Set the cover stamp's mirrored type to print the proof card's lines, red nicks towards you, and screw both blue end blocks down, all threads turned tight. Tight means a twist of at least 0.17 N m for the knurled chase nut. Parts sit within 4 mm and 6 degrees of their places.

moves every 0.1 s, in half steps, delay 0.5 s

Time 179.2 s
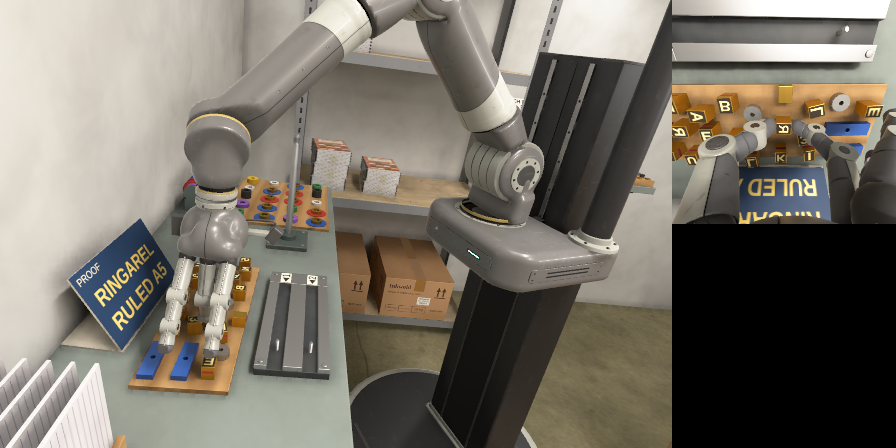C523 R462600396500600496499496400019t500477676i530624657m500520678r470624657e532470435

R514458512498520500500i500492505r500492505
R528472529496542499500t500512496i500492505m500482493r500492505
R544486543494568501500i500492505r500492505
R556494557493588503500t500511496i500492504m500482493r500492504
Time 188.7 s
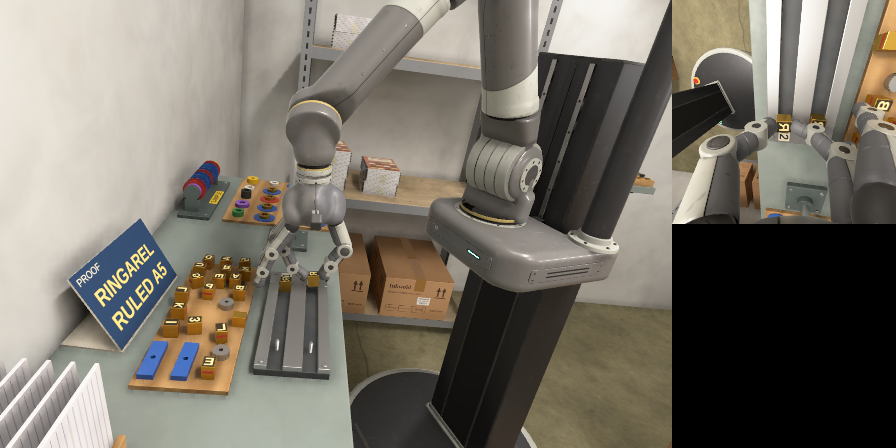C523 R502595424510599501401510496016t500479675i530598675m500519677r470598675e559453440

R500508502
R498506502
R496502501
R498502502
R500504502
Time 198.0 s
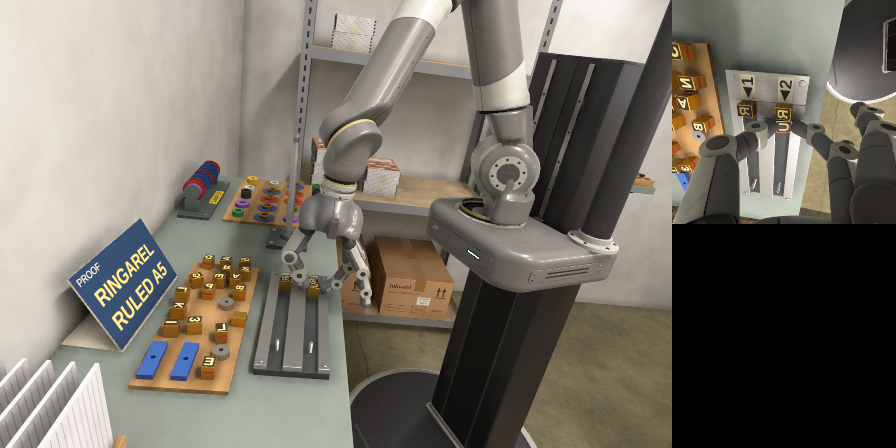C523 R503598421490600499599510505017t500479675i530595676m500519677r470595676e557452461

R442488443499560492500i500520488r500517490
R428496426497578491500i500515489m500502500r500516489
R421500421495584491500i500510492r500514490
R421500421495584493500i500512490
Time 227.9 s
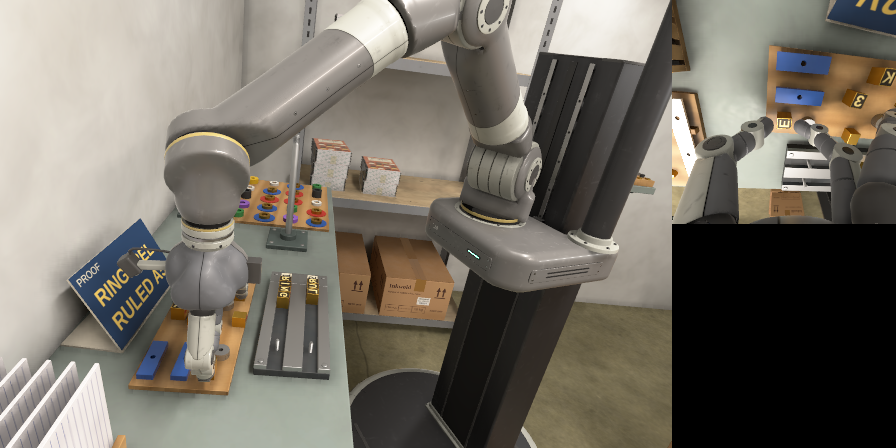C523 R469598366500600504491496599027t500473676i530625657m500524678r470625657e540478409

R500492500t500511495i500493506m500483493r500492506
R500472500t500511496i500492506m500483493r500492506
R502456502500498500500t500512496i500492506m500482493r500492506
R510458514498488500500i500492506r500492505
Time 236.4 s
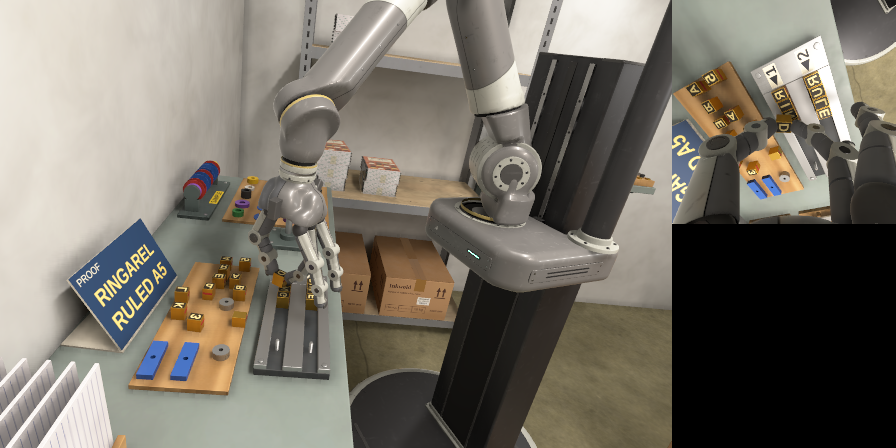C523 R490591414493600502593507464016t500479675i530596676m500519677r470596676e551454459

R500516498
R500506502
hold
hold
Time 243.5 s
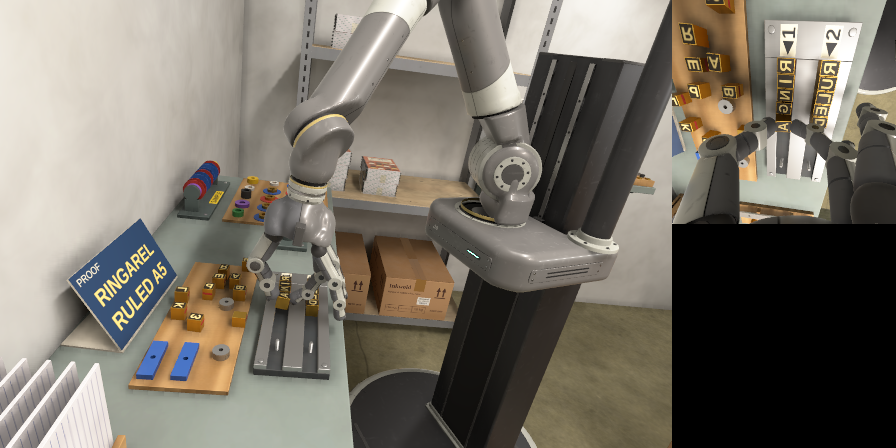C523 R491596406490600500599510504016t500478675i530602674m500518678r470596676e545457457

R502504500
R502508502
R504508503
R506504501
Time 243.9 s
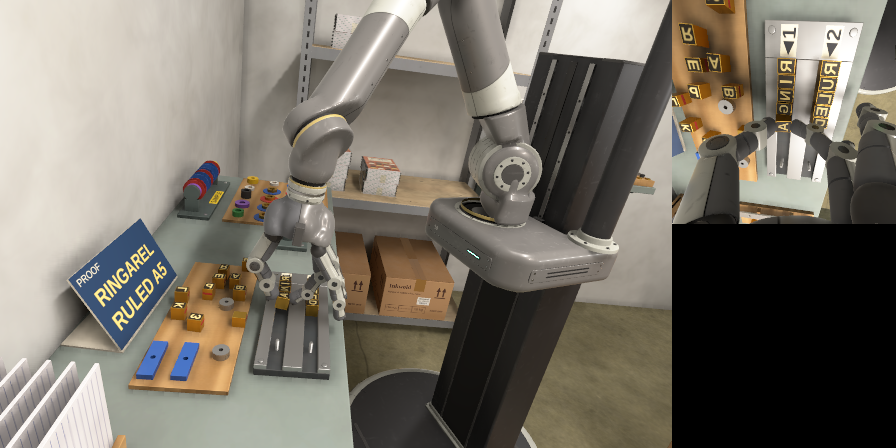C523 R491596406490600499599510504016t500478675i530602674m500518678r470596676e545457458

R504502501
R500502502
R500504502500502500500
R500504502
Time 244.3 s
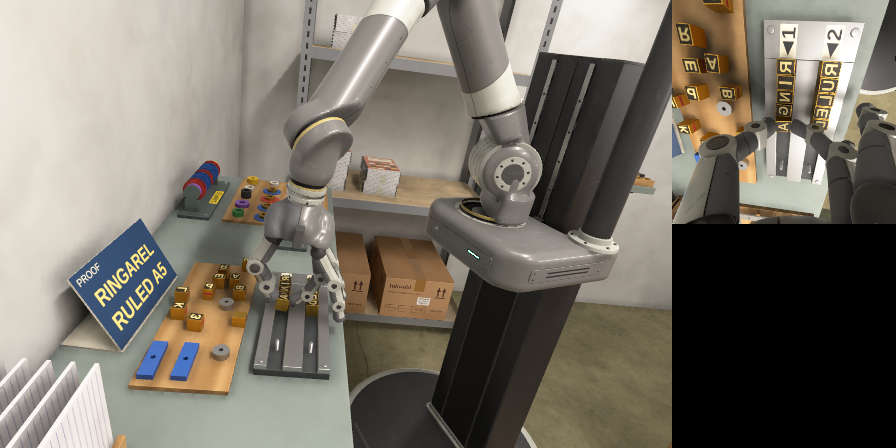C523 R491597406490600499599510504016t500478675i530602674m500518678r470596676e545458458

hold
hold
hold
R500500502t500506498m500491497
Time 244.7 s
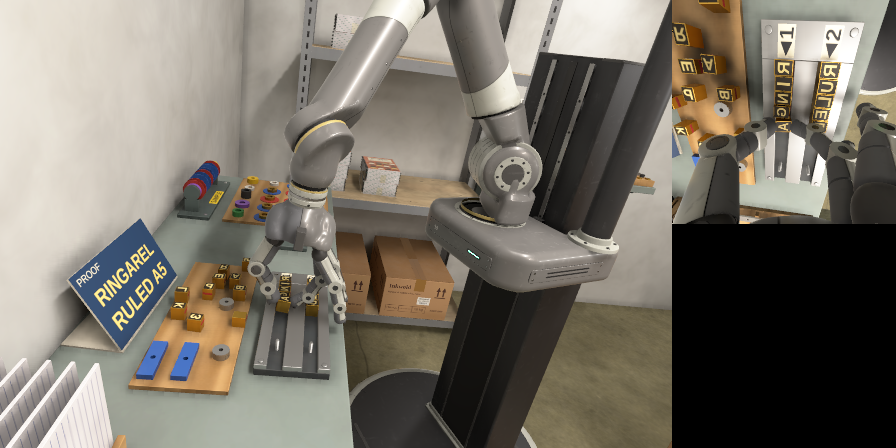C523 R491598406490600499599510503016t500478675i530602674m500518678r470596676e544458457

Rt500501500m500499500
R500498502t500498500m500501500
R500494500t500497500m500503500
R500484500
R498474502
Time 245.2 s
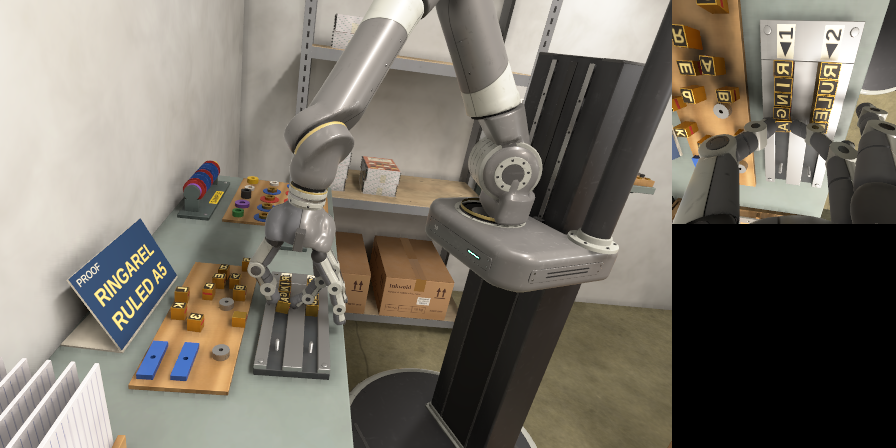C523 R491598407490600499599510503016t500478675i530602674m500518678r470596676e544458457

R493472507500512500500i500510493m500502500r500513493
R481476515500526498500i500514491m500502500r500520489
R463486527499550494500i500518488m500502500r500520488
R446496538499572494500i500513490r500515489
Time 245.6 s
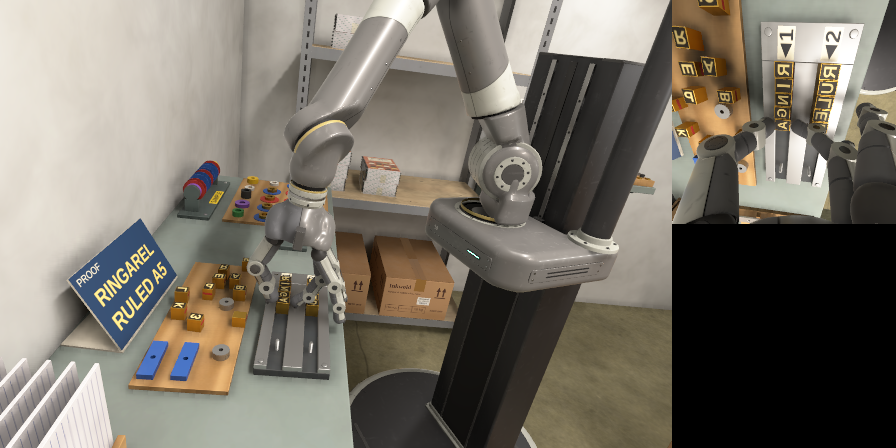C523 R491597407490600499599510503021t500475676i530602674m500520678r470596676e544458457

R436502549497588493500t500499500i500508493r500509492
R433500552495596493500i500505496r500506494
R431500554495598493500r500504497
R431500554495596495500i500504496r500503498
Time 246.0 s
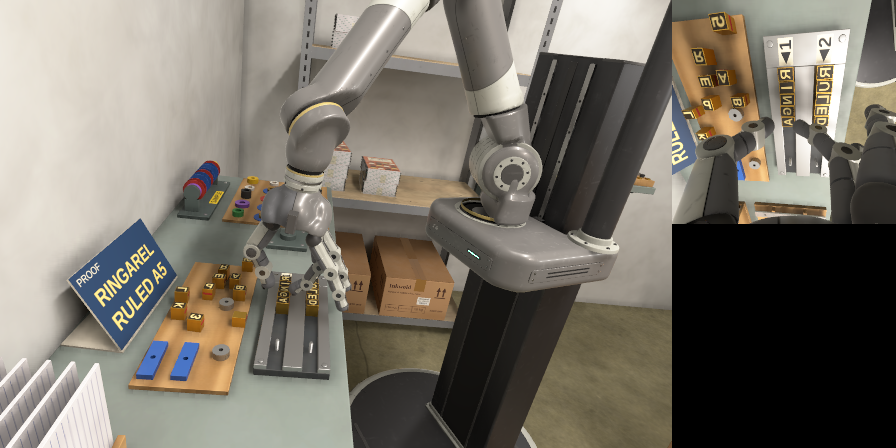C523 R488592409491600501599509488024t500475676i530613667m500523678r470611668e548456458

R436500551494590497500
R444502546494580499500
R461508532494556501500
R477514519496534501500
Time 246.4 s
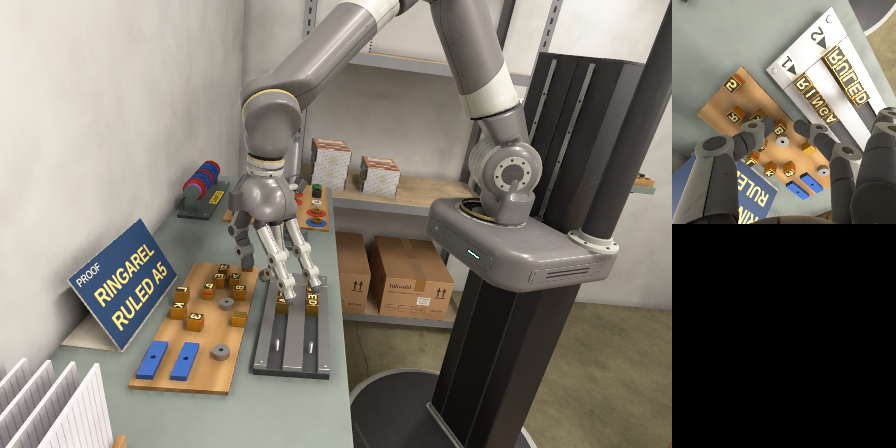C523 R474592420498600501568502427026t500474676i530622659m500523678r470623658e541459459

R489510508500516502500
R496506501
R500502500
hold
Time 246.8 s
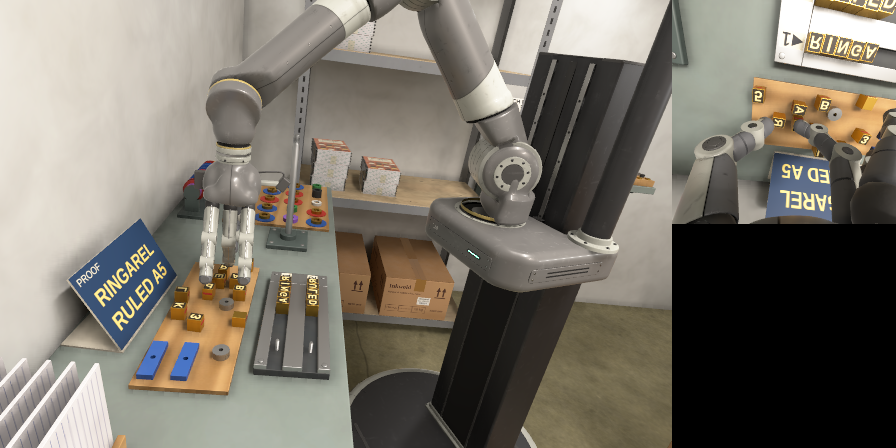C523 R461592431501600497509497401026t500474676i530624657m500523678r470625657e535464461

hold
hold
R502512500
R502524500
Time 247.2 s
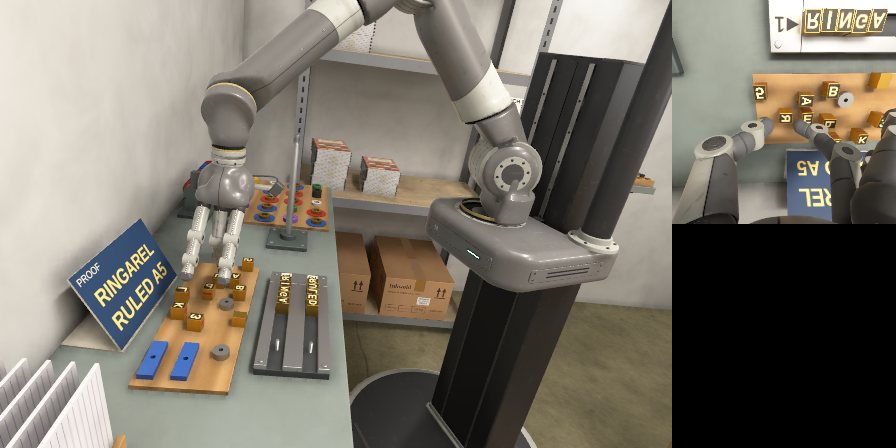C523 R458594432499600496498496400026t500474676i530625657m500523678r470625657e533465461

R500526500
R500520500t500504500m500496500
R500512500t500505500m500501500
R500506500
Rt500501500m500498500
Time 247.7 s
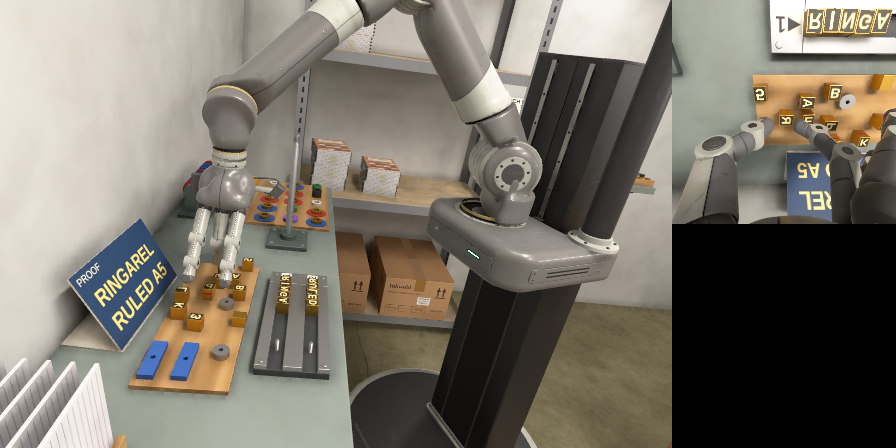C523 R459596432499600496499496400026t500474676i530625657m500523678r470625657e532466461

R500502498t500505498i500495504m500489497r500497502
R500500498t500509496i500493506m500482494r500493506
R500492500t500511496i500492506m500483494r500493506
R500474500t500512496i500492506m500483494r500492506
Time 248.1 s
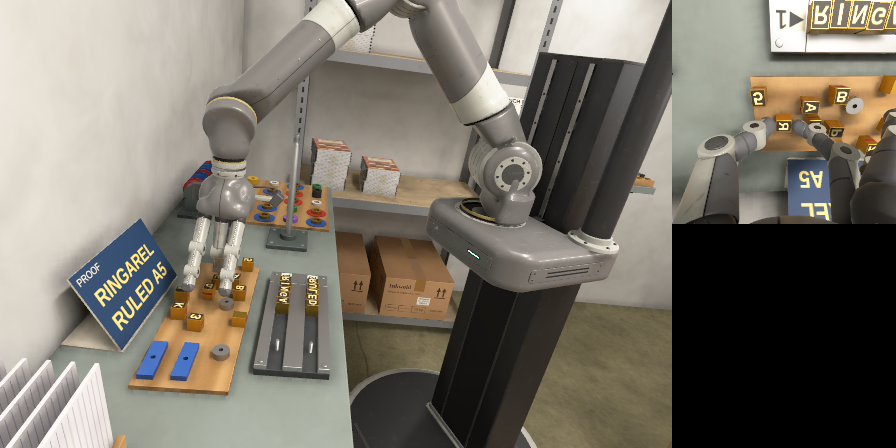C523 R458600432499600496499496400021t500477676i530625657m500521677r470625657e530467461

R502458498500504500500i500492506r500492506
R514460486498522500500t500511496i500492505r500492506
R531470470496540499500i500492505r500492505
R547484457496558501500i500492505r500492505
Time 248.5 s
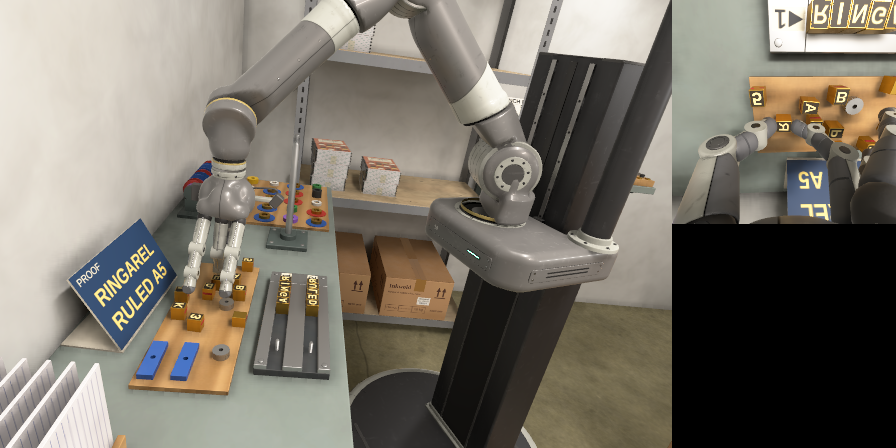C523 R459600432499600496499496400017t500479675i530620661m500519677r470620661e530467461

R554494450494572501500i500492505r500494504
R557500448494576501500i500492504r500493504
R554500450495574503500i500492504r500495502
R554500450495570503500i500493503r500498501
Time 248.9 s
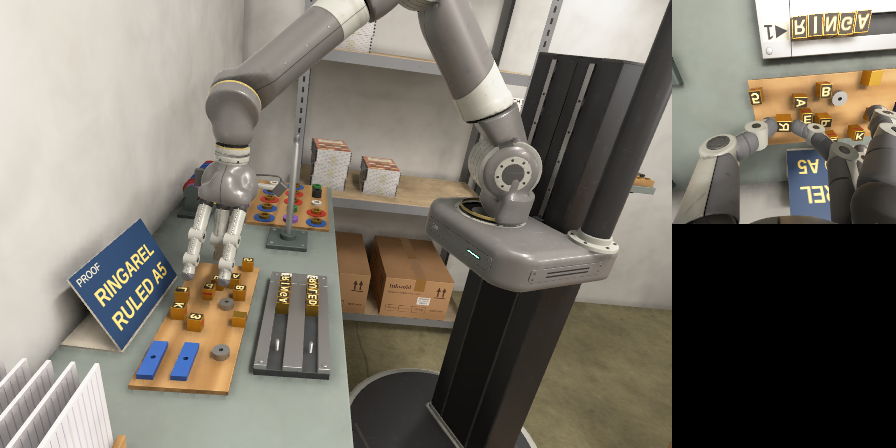C523 R461592430499600495487495401016t500479675i530610668m500519677r470611668e535464461

R552498451495566503500r500497501
R547500455497564504500
R547500455497562504500
R545504456499558504500r500496501
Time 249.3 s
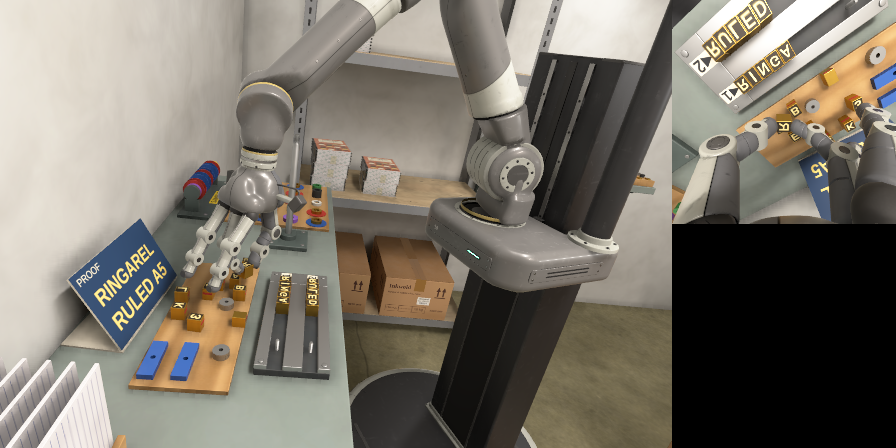C523 R473591419494600493438490422016t500479675i530600673m500519677r470602674e544458454

R538508461499552504500
R526516474499538504500
R512522490
R504520499
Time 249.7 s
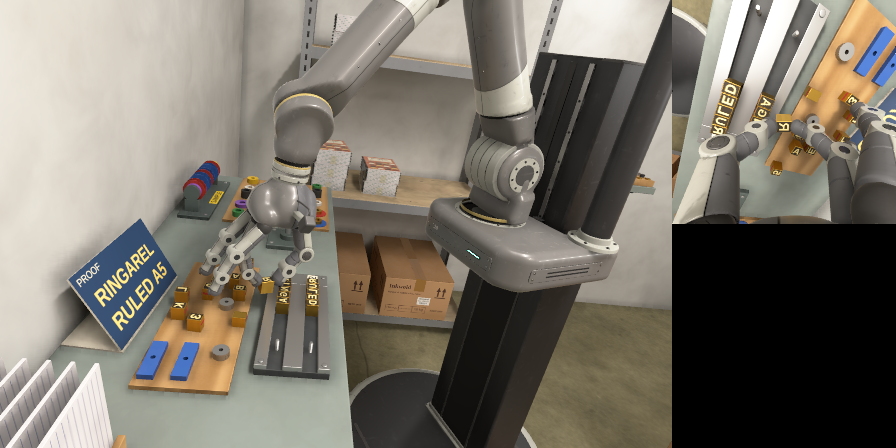C523 R484591408487599495408486463016t500479675i530595676m500519677r470598675e554454446

R500512500
R500504500500500500500
hold
hold
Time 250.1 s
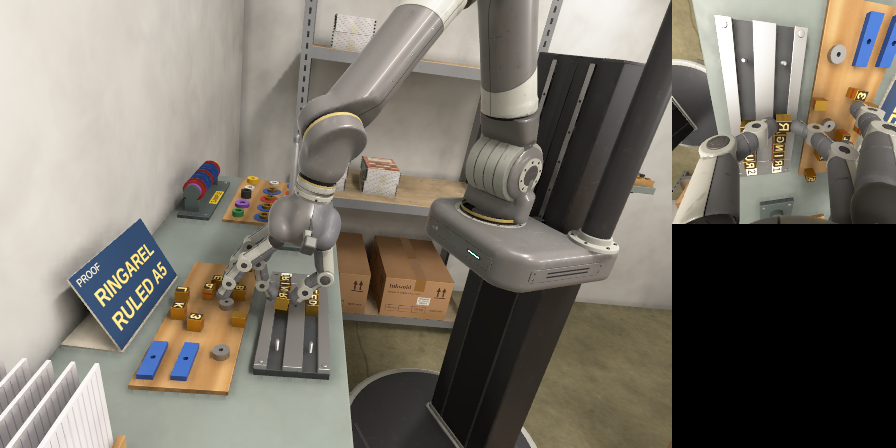C523 R491594401483599500402483495016t500479675i530595676m500519677r470594676e560453439

R500504502500502500500
R500508502
R502506502500502500500
R504502503
hold
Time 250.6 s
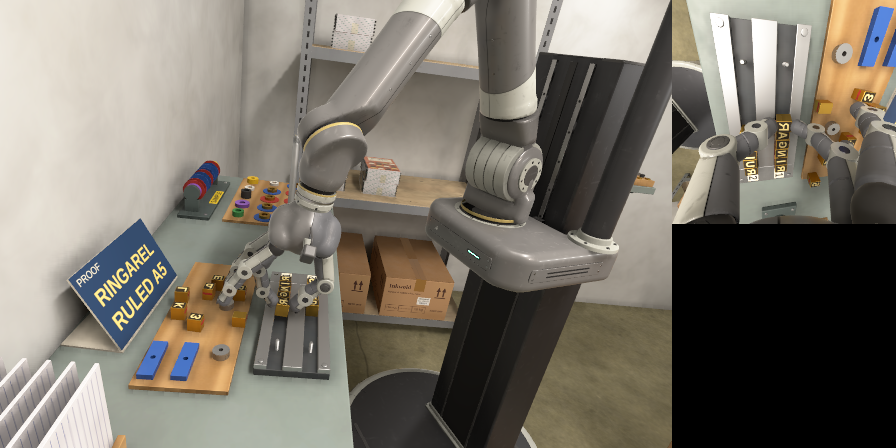C523 R491596401483599500402483496016t500479675i530595676m500519677r470594676e558454437

R500502500
R500504502
hold
hold
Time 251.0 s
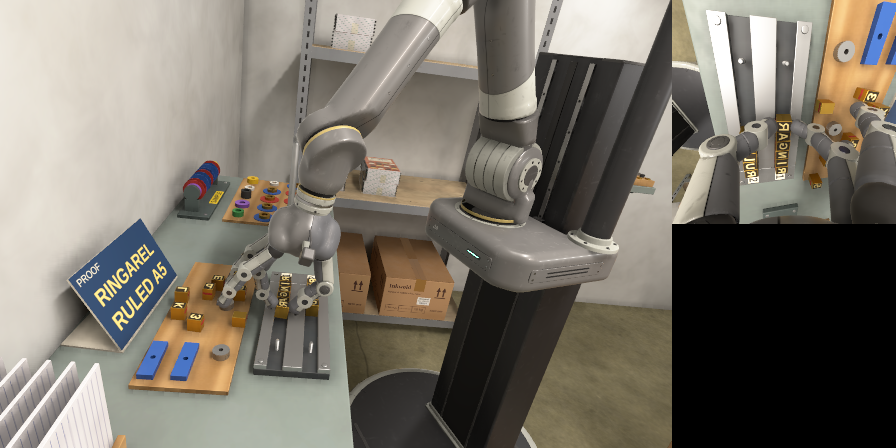C523 R491597402483599500401483497016t500479675i530595676m500519677r470594676e557455437

hold
Rt500505498m500491497
R500498502t500501500m500499500
Rt500498500m500501500
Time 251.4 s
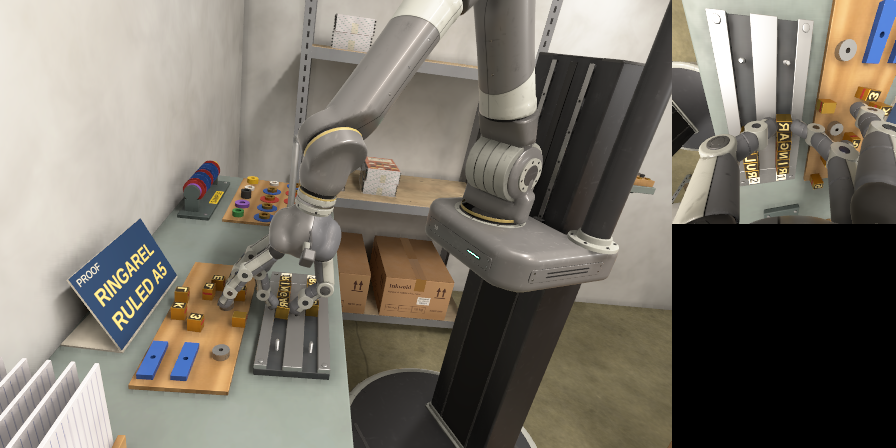C523 R491598402483599500401483497016t500479675i530595676m500519677r470594676e557455437

R500496502t500497500m500502500
R500486500
R498476500i500502499m500502500r500502499
R484474496499500496500t500499500i500514493r500516492
R467476489499500492500t500499500i500517491m500502500r500520489
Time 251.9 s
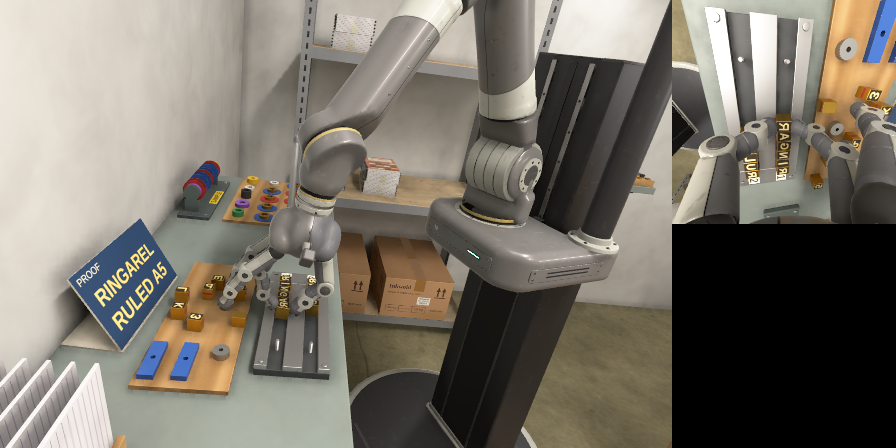C523 R491598402483599500401483497018t500478675i530595676m500520678r470594676e557455437

R441486479502500488500t500499500i500520488r500516490e450522494
R423498472500500484500i500517488r500514490
R433510477500502486500t500499500r500510492
R458516485499500492500i500507494r500509493
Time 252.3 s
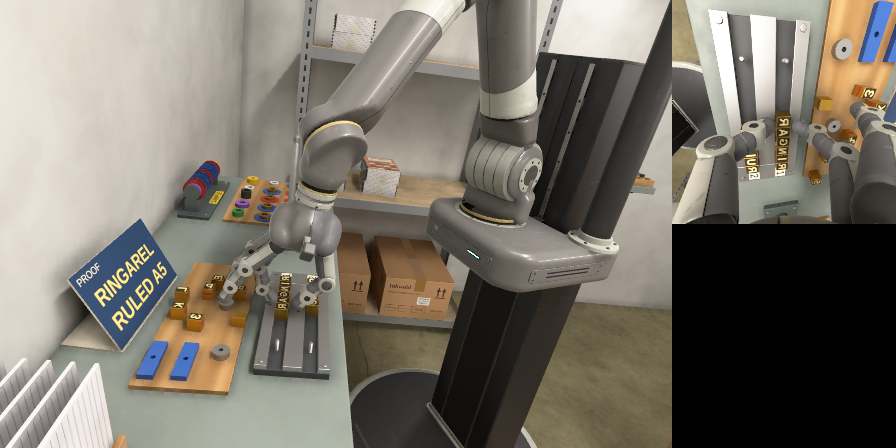C523 R491595402483599500401483497022t500476675i530595676m500522678r470594676e559454438

R481510493
R494506499500500500500
hold
hold
